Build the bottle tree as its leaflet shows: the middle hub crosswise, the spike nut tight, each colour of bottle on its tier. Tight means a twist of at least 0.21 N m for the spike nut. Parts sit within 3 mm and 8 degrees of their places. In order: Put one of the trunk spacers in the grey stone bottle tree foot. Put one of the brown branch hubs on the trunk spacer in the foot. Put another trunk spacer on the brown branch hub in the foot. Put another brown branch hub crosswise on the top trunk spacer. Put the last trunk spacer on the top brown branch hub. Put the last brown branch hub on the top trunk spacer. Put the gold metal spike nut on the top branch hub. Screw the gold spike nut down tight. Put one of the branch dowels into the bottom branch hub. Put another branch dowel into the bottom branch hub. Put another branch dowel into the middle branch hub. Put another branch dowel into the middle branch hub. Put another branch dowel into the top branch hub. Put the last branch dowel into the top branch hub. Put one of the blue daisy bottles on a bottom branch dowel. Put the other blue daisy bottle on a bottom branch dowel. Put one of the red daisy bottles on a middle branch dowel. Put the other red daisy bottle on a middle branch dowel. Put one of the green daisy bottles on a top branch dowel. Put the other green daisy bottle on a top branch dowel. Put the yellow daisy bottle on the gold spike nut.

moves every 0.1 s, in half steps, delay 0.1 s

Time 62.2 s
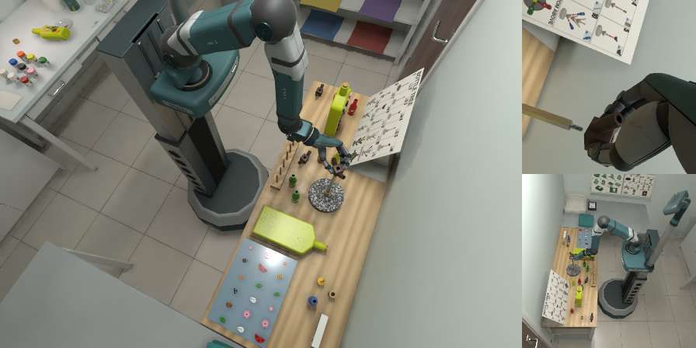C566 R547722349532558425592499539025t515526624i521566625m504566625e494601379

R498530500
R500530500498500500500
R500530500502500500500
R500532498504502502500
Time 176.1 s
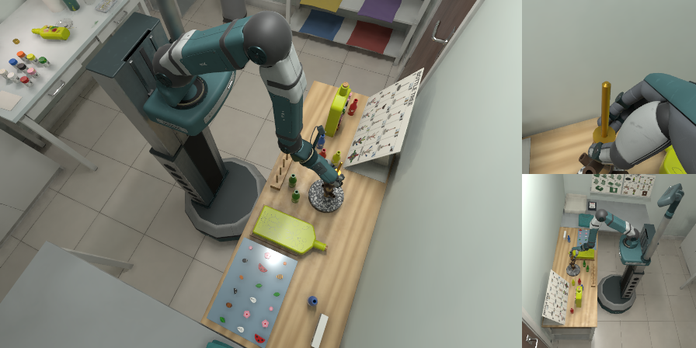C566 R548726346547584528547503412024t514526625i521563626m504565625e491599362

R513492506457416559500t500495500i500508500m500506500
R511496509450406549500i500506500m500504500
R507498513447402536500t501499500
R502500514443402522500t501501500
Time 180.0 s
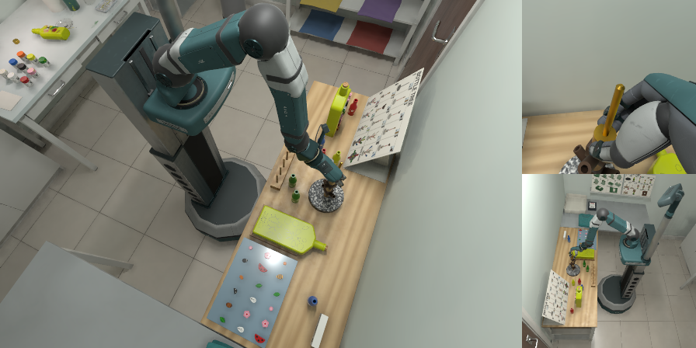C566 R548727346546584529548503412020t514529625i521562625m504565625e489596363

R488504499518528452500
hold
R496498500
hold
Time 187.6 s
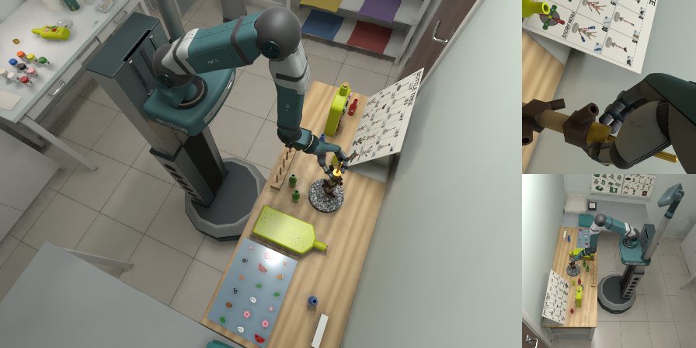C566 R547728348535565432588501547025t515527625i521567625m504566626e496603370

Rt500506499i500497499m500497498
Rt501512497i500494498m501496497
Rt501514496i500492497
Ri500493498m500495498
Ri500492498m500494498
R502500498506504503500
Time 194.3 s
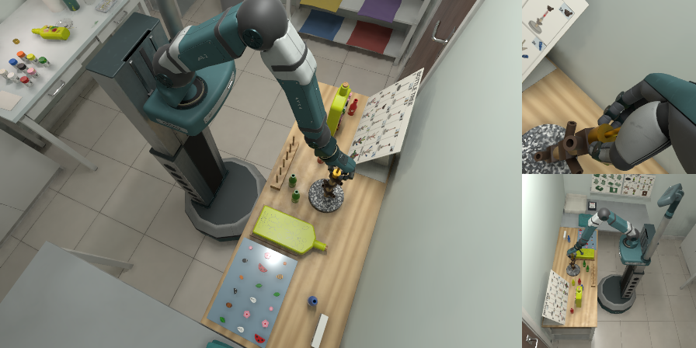C566 R548728347495600507590507456021t515528624i521563625m503563625e488594367

R489500493545586457500m501496498
R487500494541576446500i500494498
R484502496533564439500
R486502498524544450500
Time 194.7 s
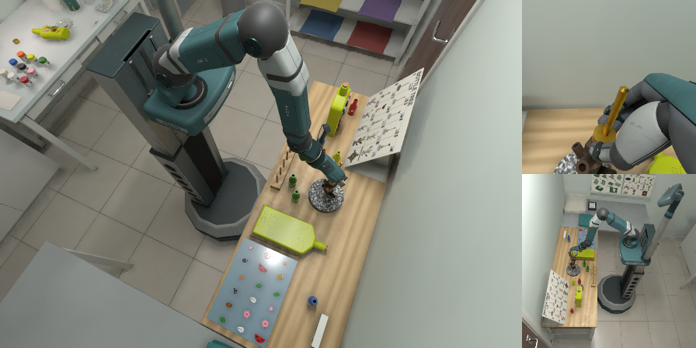C566 R548727346540587528552504415021t514528624i521563625m504564625e489596364

R494500499511520475500
R498500500503506492500
hold
hold
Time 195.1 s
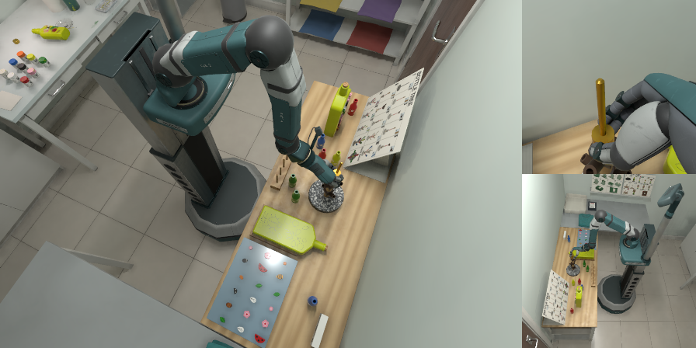C566 R547727346558576528540503408021t514528624i521564625m504564625e491601362

R502496500494492513500t502506499i500497499m500498500
R506492501489480527500t499500500i500501500m500500501
R510488501481466540500t500498500i500502500m500502500
R512488503474450549500t500496500i500504500m500504500
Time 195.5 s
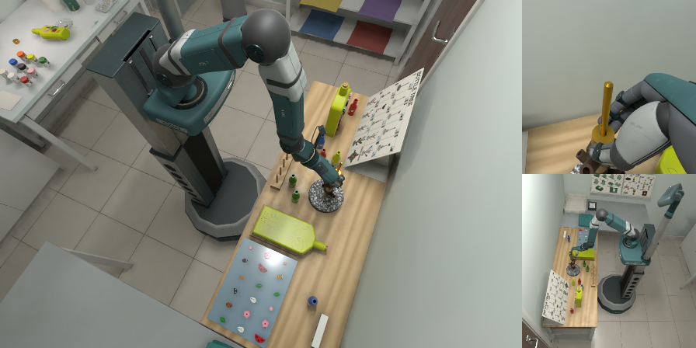C566 R548727346545585529548504413024t513526624i522565625m504565625e490598363

R511490505464432552500i500504500m500504499
R511494507458418547500m500503500
R509498511453412537500i500502500m500502500
R505500513451410524500t501500500i500502500m500502500
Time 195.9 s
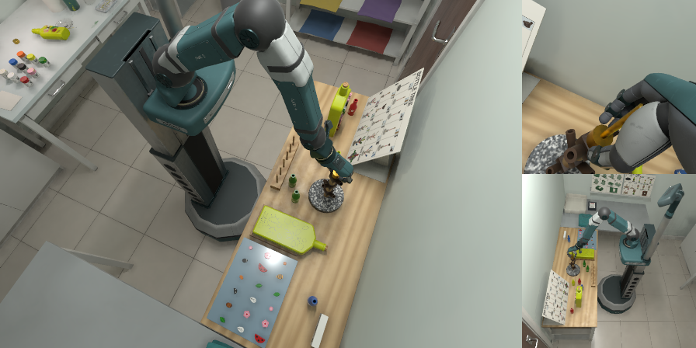C566 R548726346500599513585507447031t514523624i522569625m504569625e487593366

R500502514446410514500
R496504514439410505500
R493508511434416492500
R491512511430426482500
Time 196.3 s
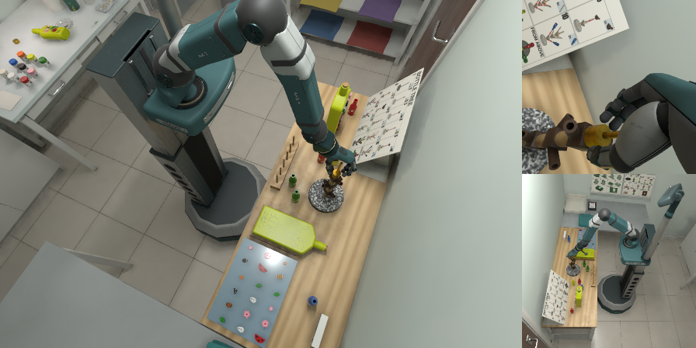C566 R548726347498595468600505508033t515523624i522570625m504571625e488593369

R489516509429438472500
R489516509435454468500
R491510505460474479500
R496504502485492492500
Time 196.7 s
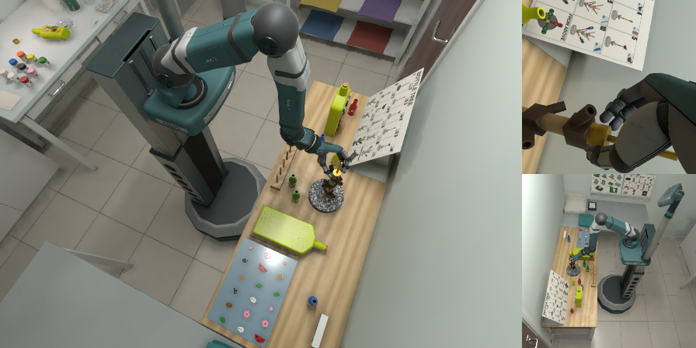C566 R547728348533567434589501546033t515523624i522570625m504571625e495601370

hold
hold
R500500498t500505500i500496500m500496500
hold
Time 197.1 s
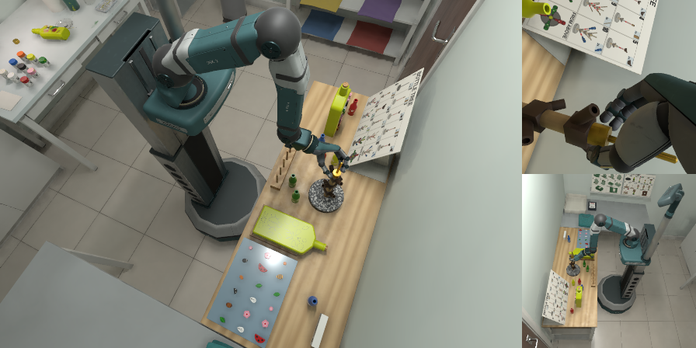C566 R547728348536564432588501547032t515523624i522570625m504570625e496603370

Rt500505500i500496500m500496500
Rt500504500i500496500m500496500
Rt500499500m500496500
Rt500502499i499500500m500501500
Rt501508498i499497499m500500499
Rt501513497i499494498m500498499
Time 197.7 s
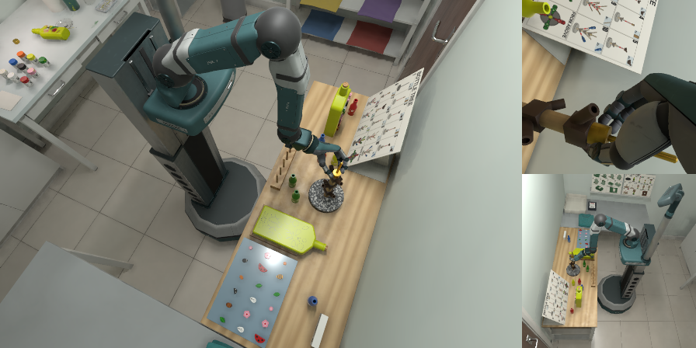C566 R547728348535564432588501547024t515527624i521565625m504566625e496603370

Rt501513497i500493498m500496499
hold
R500498500502500500500i500493498m500496499
R502498500511506507500
R504496498526516515500
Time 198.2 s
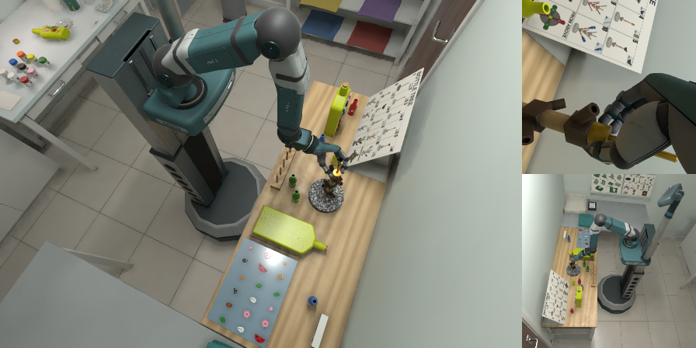C566 R547728348534566433589501546022t515529624i521565625m504566625e496603370

R507494495544530521500
R509492493555544527500
R511492491566560524500
R509492491567574516500
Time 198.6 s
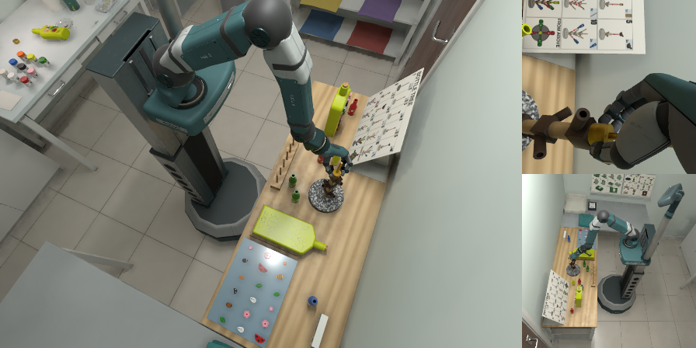C566 R547728347507589455597504523021t514529624i521565625m504565625e491596370

R507492489564584505500
R505494489559590495500t503512496
R501494488554592484500
R497496490549592474500
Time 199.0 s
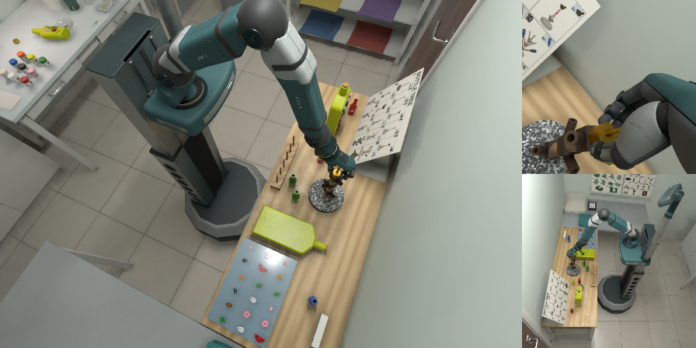C566 R548728347492600502593508464021t513529624i521564625m504564624e488594367

R493498491545588461500
R489500493542582449500
R487502494535570442500
R487504494529554441500t503509499i500497500m500499500
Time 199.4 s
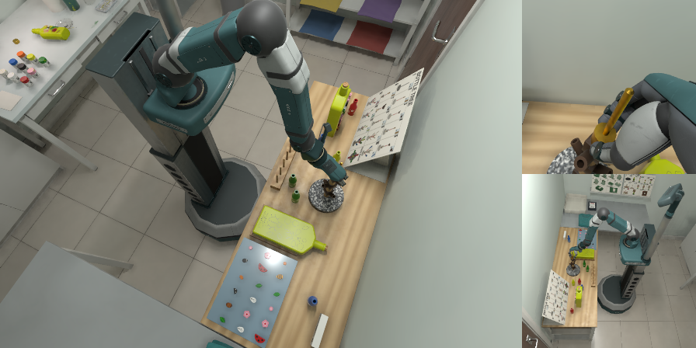C566 R548727346533590528556505417021t514529624i521564625m504565625e488595364

R490504497519532462500t503508499
Rt502510498i499495499
R498500498500502496500t502512497i499494498m501498499
Rt502513497i499493498m501497499
